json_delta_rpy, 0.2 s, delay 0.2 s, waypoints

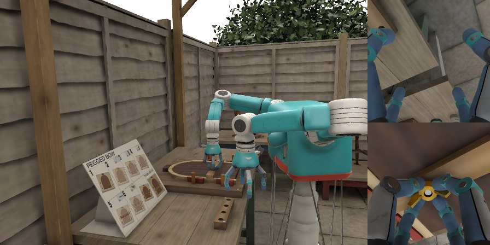R 418 -125 87, 1 0 -100, -100 3 -1, 17, tips 0 -15 122, 15 0 122, 0 15 121, -16 0 122. L 350 407 184, 0 -1 -100, -100 0 0, 102, tips 0 58 123, 57 0 123, 0 -58 123, -58 0 123. Base. Camera 522 1351 557, 3 -99 -15, -100 -2 -4

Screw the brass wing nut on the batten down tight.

{"right": {"position": {"x": -2.0, "y": -2.0, "z": 2.0}, "rotation": {"roll": -0.1, "pitch": 0.4, "yaw": -1.1}, "grip": 0.25, "thumb": {"thumb_x": 0.0, "thumb_y": -9.6, "thumb_z": 0.0}, "index": {"index_x": 10.6, "index_y": 0.0, "index_z": -0.2}, "middle": {"middle_x": 0.0, "middle_y": 10.3, "middle_z": 0.2}, "ring": {"ring_x": -9.5, "ring_y": 0.0, "ring_z": -0.1}}, "left": {"position": {"x": -0.1, "y": 0.4, "z": 0.0}, "thumb": {"thumb_x": 0.0, "thumb_y": 0.2, "thumb_z": 0.0}, "index": {"index_x": 0.3, "index_y": 0.0, "index_z": 0.0}, "middle": {"middle_x": 0.0, "middle_y": -0.4, "middle_z": 0.0}, "ring": {"ring_x": -0.3, "ring_y": 0.0, "ring_z": 0.0}}, "base": {"forward": 0.2, "left": 0.0, "turn_left": 0.0}}
